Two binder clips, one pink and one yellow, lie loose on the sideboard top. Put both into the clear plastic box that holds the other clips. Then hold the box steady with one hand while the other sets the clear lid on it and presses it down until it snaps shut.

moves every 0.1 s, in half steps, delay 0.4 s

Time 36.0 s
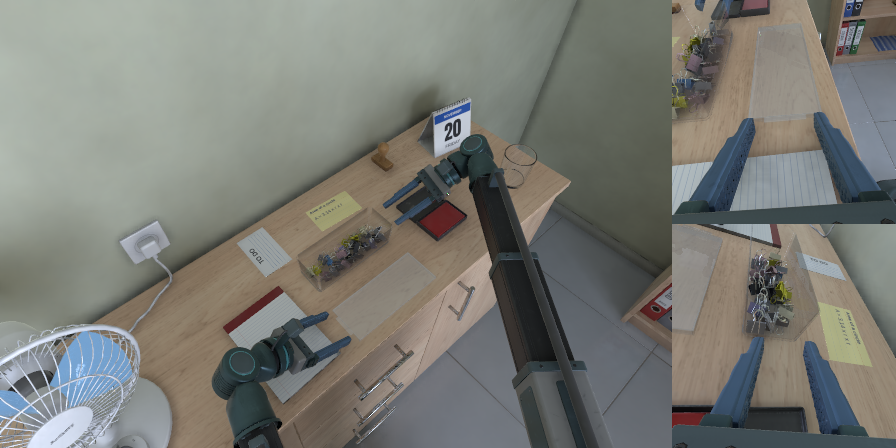C552 R525706414419547464449476583040e575676412 L491709343566552555564500423059e462676286

L515508510497500505500
L514504509498500503500
L508500505
L504498500
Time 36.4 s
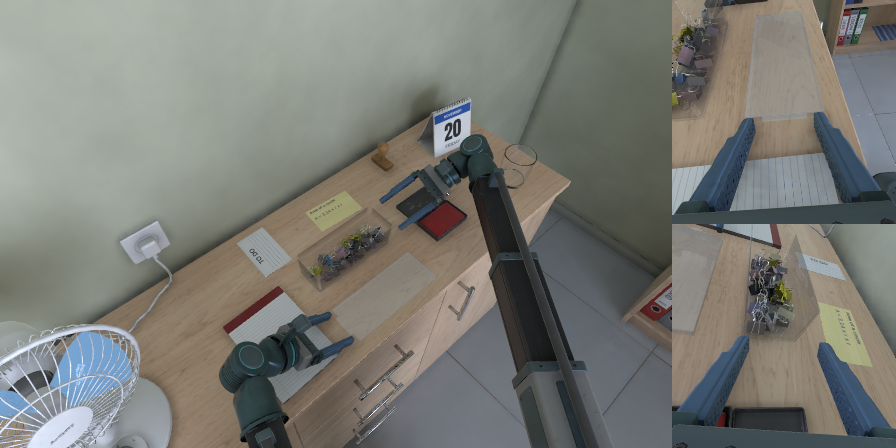C552 R524706414419547464449476583077e574676412 L493712344563557552564500423059e464676288

hold
L501498498
hold
L501496498500500500482
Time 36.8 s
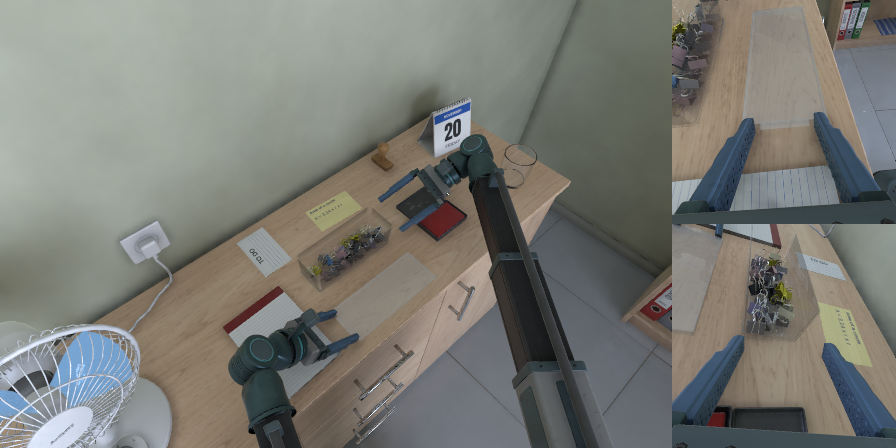C552 R524706414419547464449476583080e574676412 L496714346562559551564500423059e467676291

hold
hold
hold
hold
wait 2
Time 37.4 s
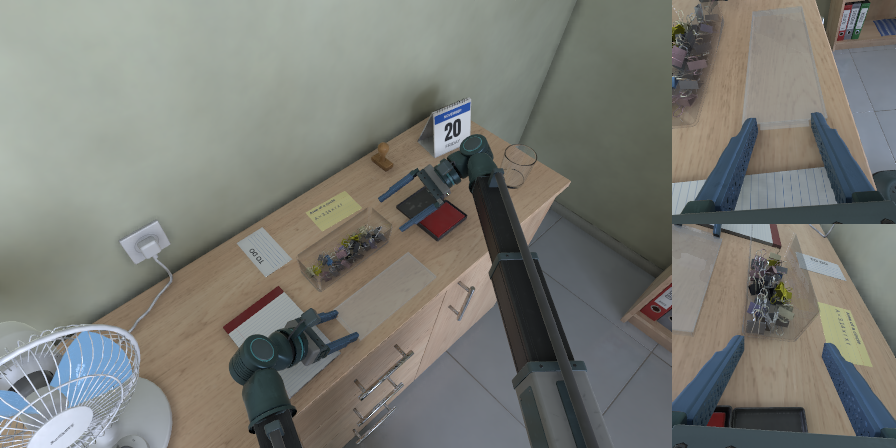C552 R524706414419547464449476583080e574676412 L496714346562559551564500423049e467676291

L499498497500500500490
hold
hold
hold
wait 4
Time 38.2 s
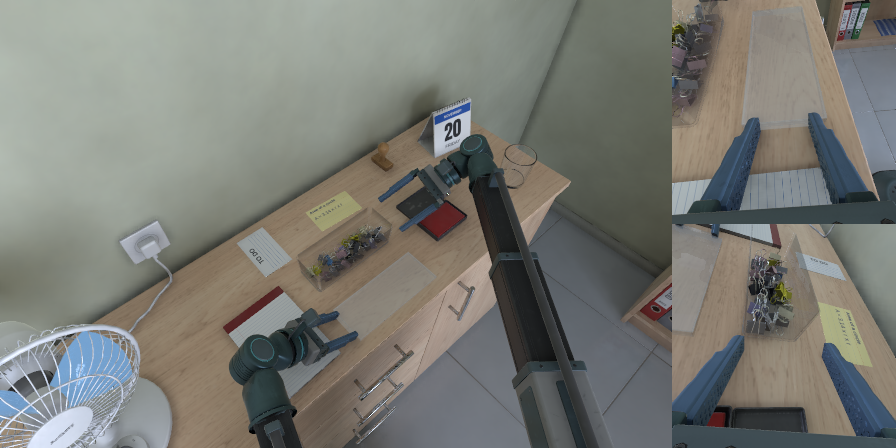C552 R524706414419547464449476583080e574676412 L496714346562559551564500423048e467676291

L500498500
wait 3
R501492498 L499494497
R501478498e499482502 L499480497e500482500
R501460498e499466502 L499462497e500466500
R499446497e501456503 L501446498e498456499
R499442497e502454501 L501442498e498454499
R499448497e499454502 L499446497e498454499
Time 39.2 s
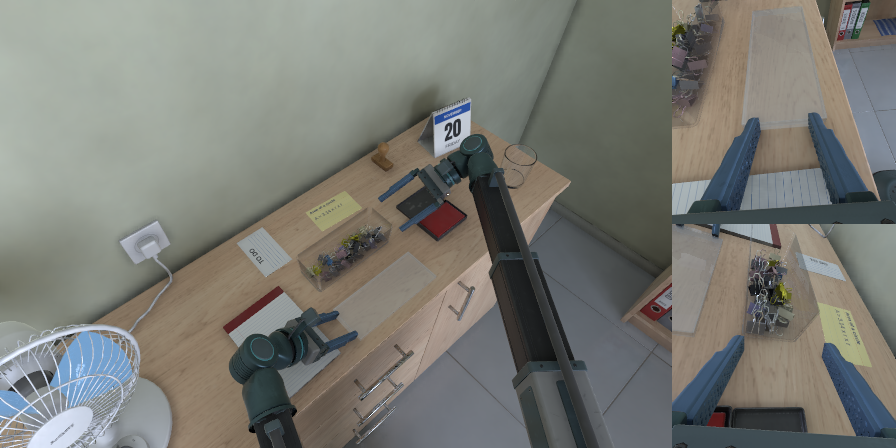C552 R525706414419547464449476583080e574676412 L496713346562559551564500423048e467676291

R499460497e497460501 L499460497e499460502
R499476497e497478501 L499478497e501478503
hold
hold
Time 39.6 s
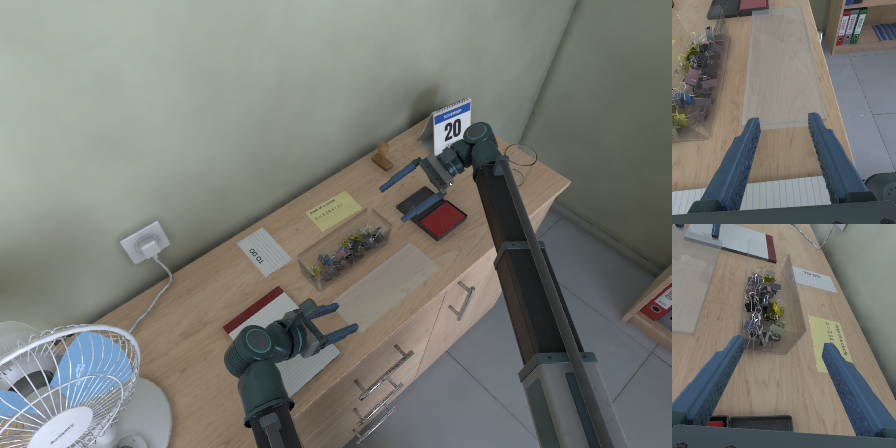C552 R525696414419546464449476583080e575668412 L496704346562559551564500423048e467668291

R499506497497496493500 L494490506504500498500
R500516496495494485500 L487482513506502494500
R499524497497494482500 L477478521507502493500
R499528494500494481500 L474478526508500491500
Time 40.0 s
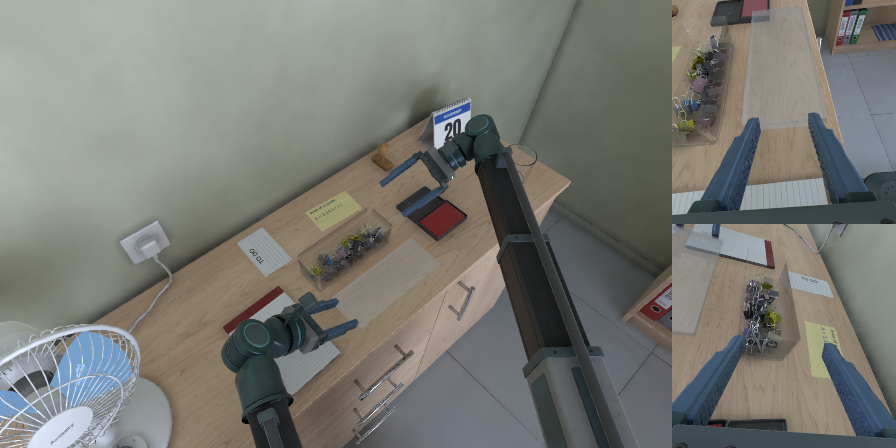C552 R524692414419547464449476583080e574662412 L496700346562560551564500423048e467662291

R497530493501496479500 L472484530
R495532492502496478500 L471490531
R495534492501494472500 L471494531
R495536492500492467500 L471496531
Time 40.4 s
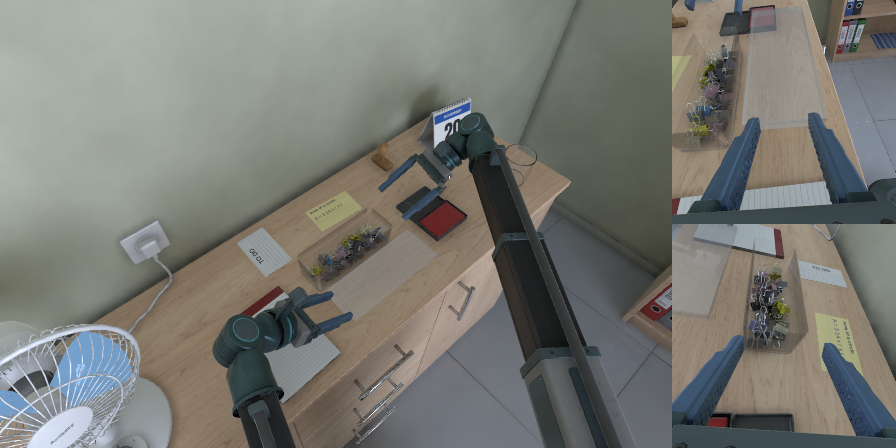C552 R525696414426554460444483581080e572662414 L492697350565555553563500422048e463662294

R494536491503494469500 L470496533
R492532490509496475500 L470496533
R490530489513498480500 L469496530
R489526488513500482500 L469496530
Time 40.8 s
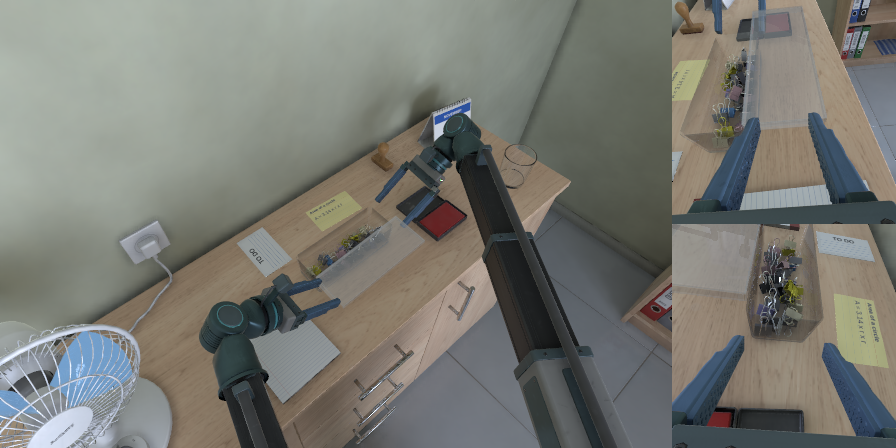C552 R524704413438566457439494579080e565663414 L487696357566553554563500423048e457663300

R487516487509500489500 L471496531
R485508486506500494500 L471496531
R485500486 L476496527
R487498487 L481496519
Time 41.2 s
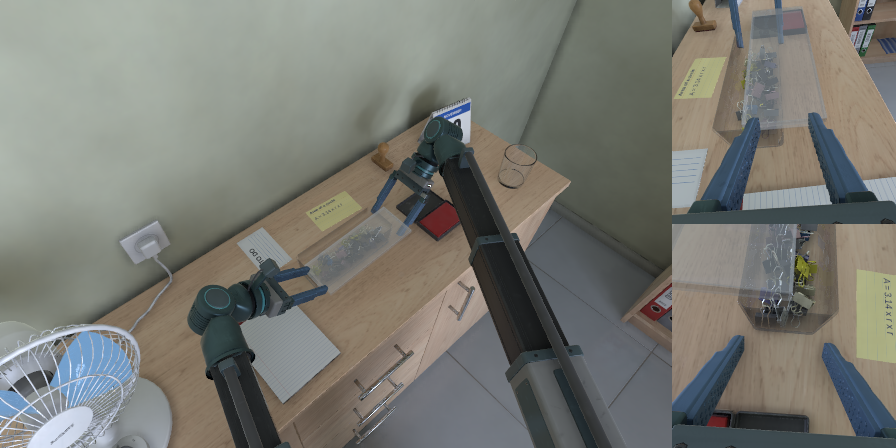C552 R522712411452578460436500577080e555662412 L480696364565553554563500423048e451662308

L489494510
R498496496
hold
hold
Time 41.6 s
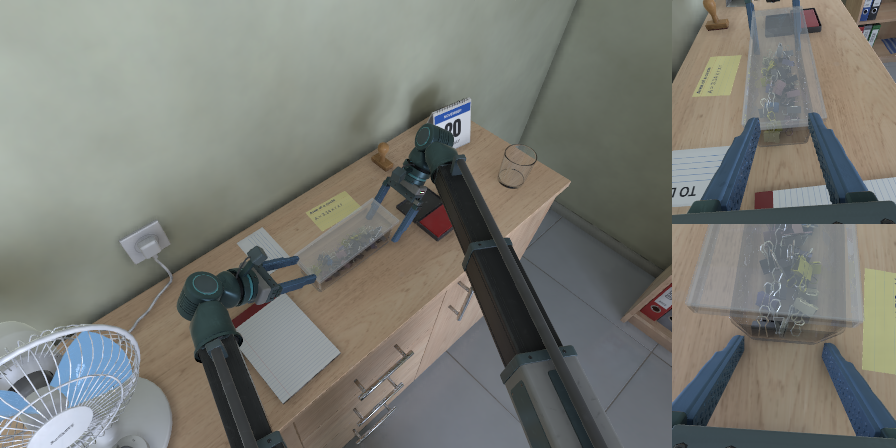C552 R519714409455581463436500577080e551663407 L474696371566553554563500423048e446663314

hold
hold
hold
L501494498
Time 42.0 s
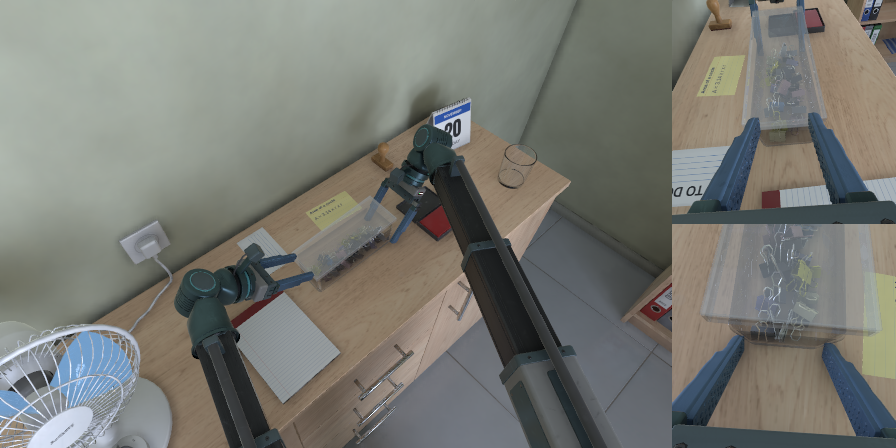C552 R518714408455581463436500577080e550663407 L473696372566553554563500423048e444663316

hold
hold
hold
R499496497500500500494
hold
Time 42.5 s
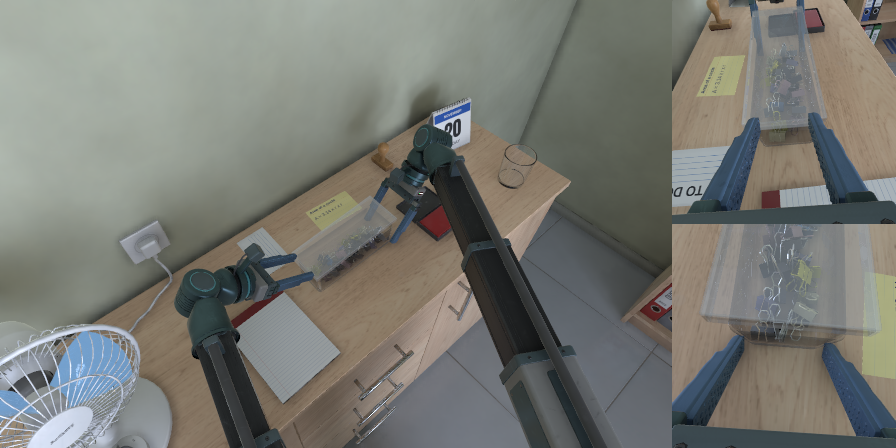C552 R518714408455581463436500577080e550663407 L474696372566553554563500423048e444663316

hold
hold
R501496498500500500493
hold
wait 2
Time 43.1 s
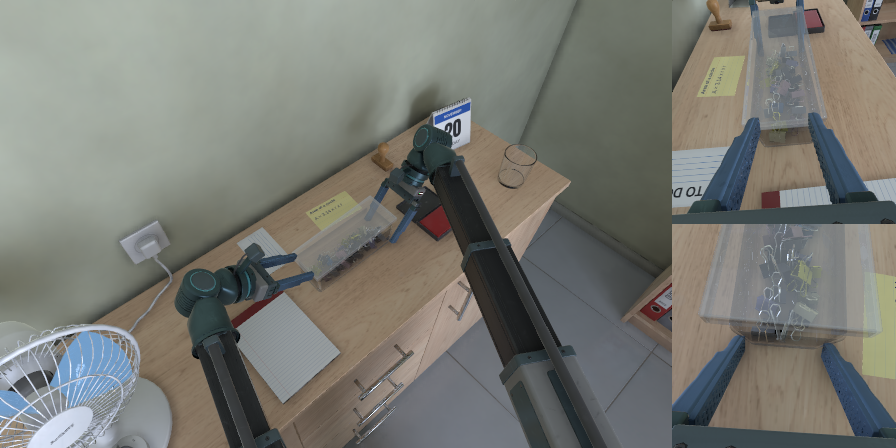C552 R518714408455581463436500577078e550663407 L474696372566553554563500423048e444663316

hold
hold
R501496498
hold
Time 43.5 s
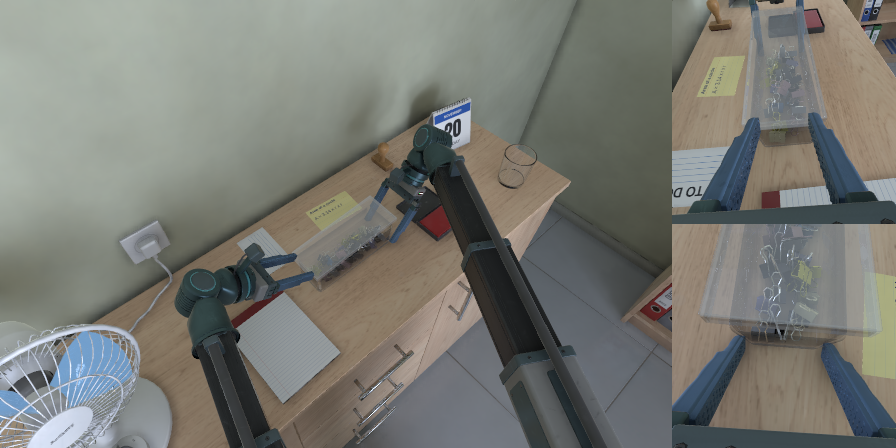C552 R518714408455581463436500577078e550663407 L474696372566553554563500423048e444663316

hold
L502496497
L500498496
L500500496499500502500
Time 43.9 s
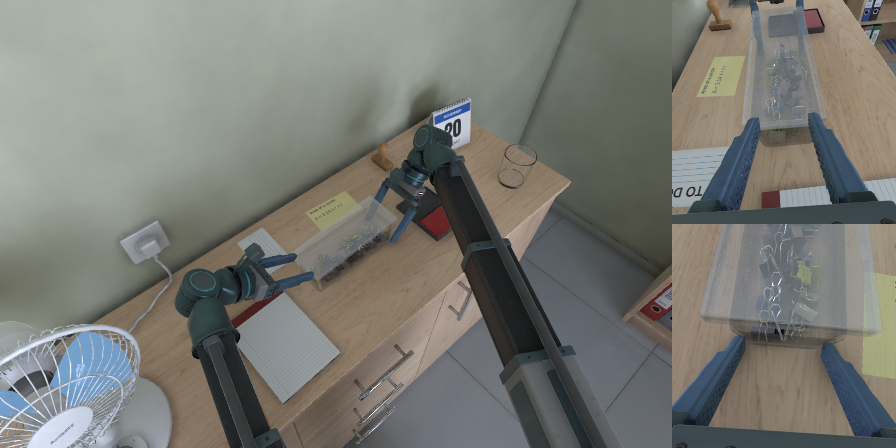C552 R518714408455581463436500577078e550663407 L474696372566553554563500423048e444663316

L499502497498500503500
L501504498498500503500
R501496498 L501504498498498503500
L501502498498498503500
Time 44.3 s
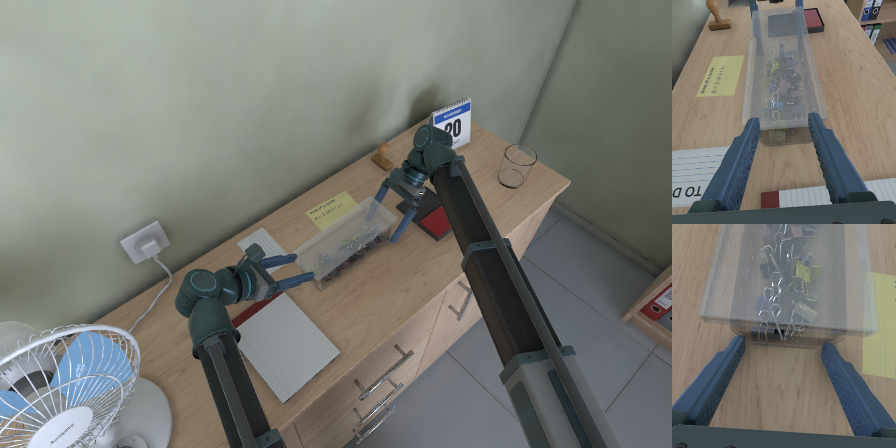C552 R518714408455581463436500577078e550663407 L474696372565553554563500423048e445663316

L503502499498500503500
L503502499
L501504498498500503500
hold
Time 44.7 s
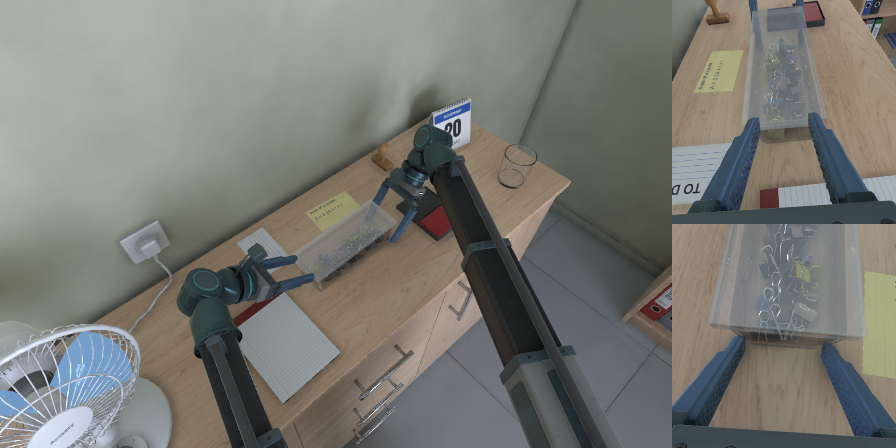C552 R518714408455581463436500577078e550663407 L474698372564556553564500423048e446663316

L499500497499500502500
L499498497
hold
hold
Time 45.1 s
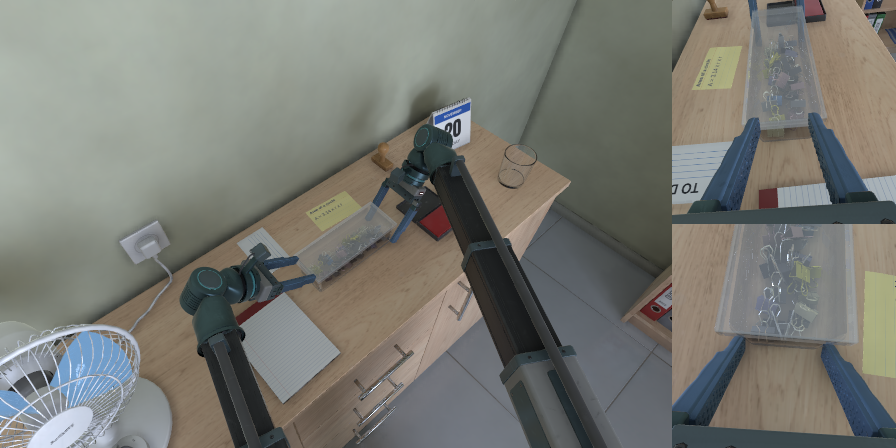C552 R518714408455581463436500577078e550663407 L474699372563558552564501423048e447663317

L499496497500500500510
L499496497500500500509
hold
hold
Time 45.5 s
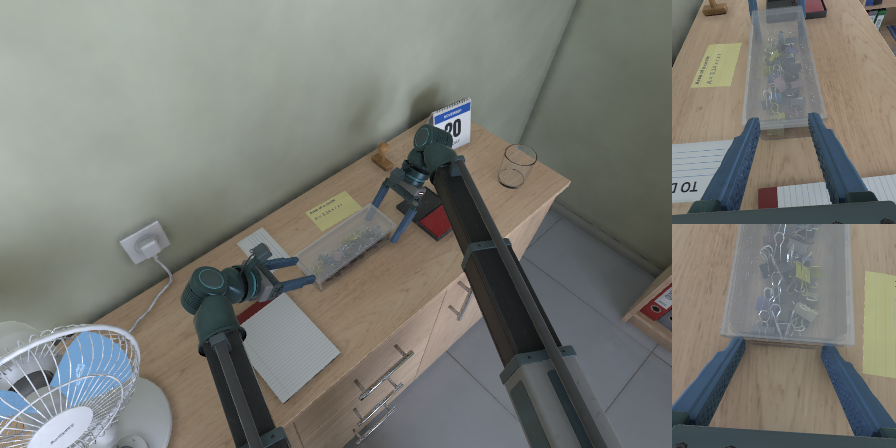C552 R519714408455581463436500577078e550662407 L474699372562558552564501423048e447662317

hold
hold
L500488500502500497500
L500472500507502488500
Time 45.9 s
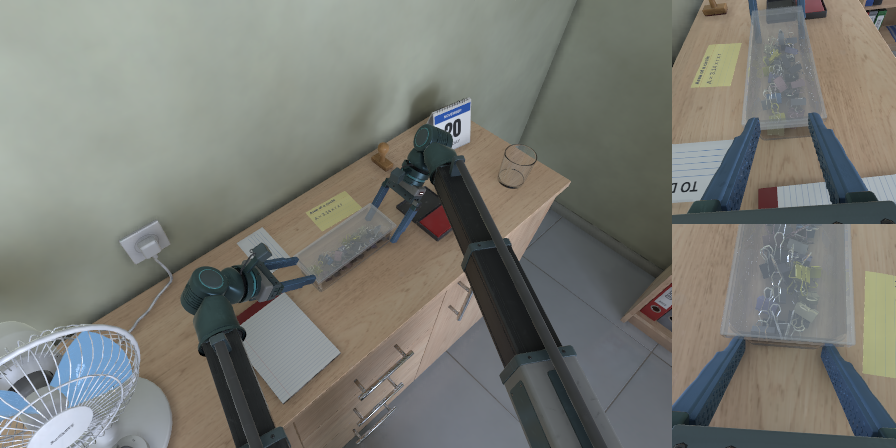C552 R519714408455581463436500577078e550663407 L474699372562558552564500423051e447663317

L518466513510502488500
L553474540508500491500
L581484563
L586494570
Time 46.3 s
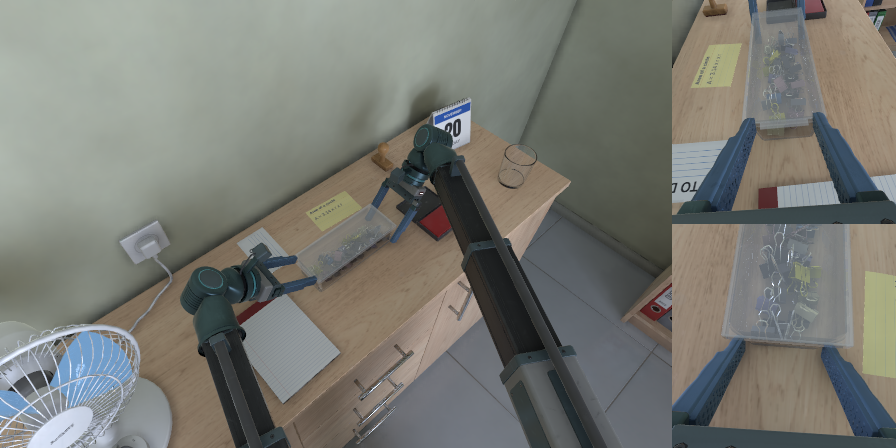C552 R519714408455581463436500577078e550663407 L474699372563558552564500423057e446663317

L577500562499500502500
L562504551498500503500
L543506534497500505500
L519508514497500505500
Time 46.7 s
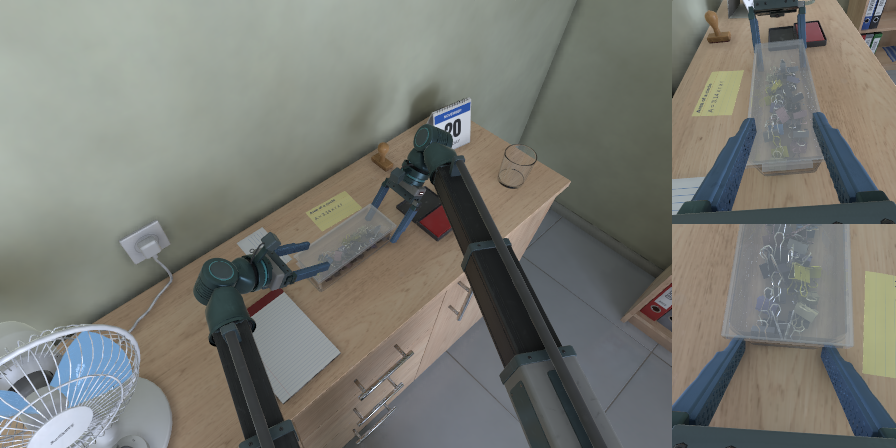C552 R519714408455581463436500577078e550663407 L484695380567550555563500423057e452663322

L503508502497500505500
L499506497495500504500
L499506497495500504500
L498510496496500507500
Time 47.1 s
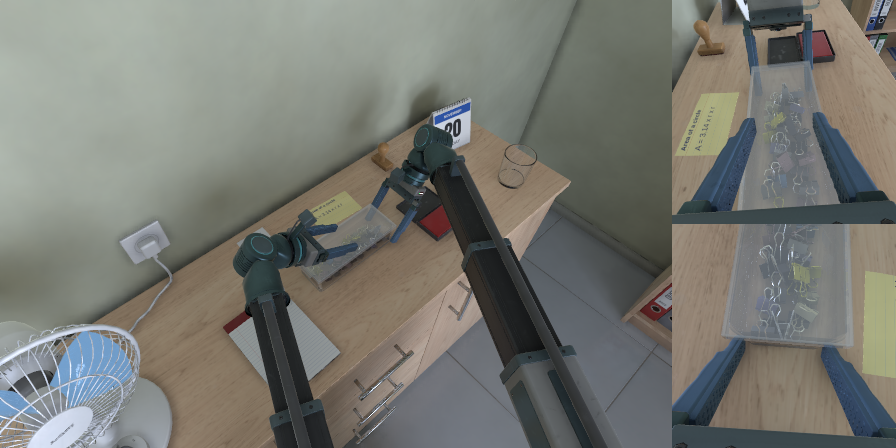C552 R519714408455581463436500577078e550662407 L497696391566553554563500423057e464662334

L498512496496500507500
hold
L498510499
hold
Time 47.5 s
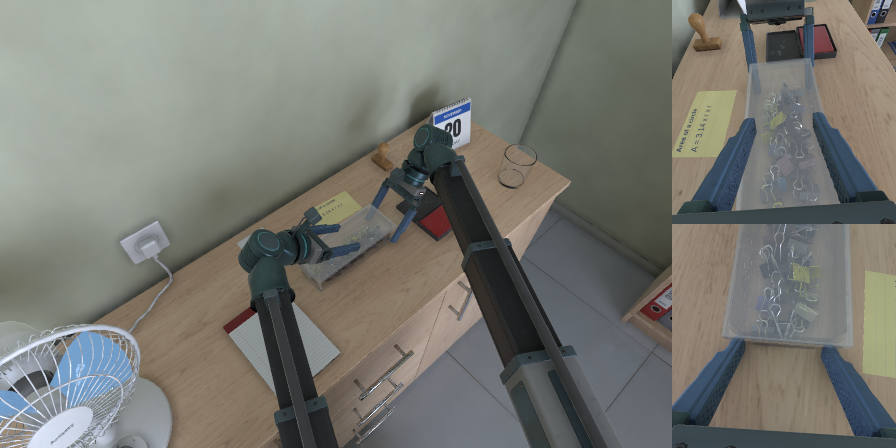C552 R519714408455582463436500577078e550662407 L498697392565555553563500423057e465662335

hold
hold
R499496497499500502510
hold
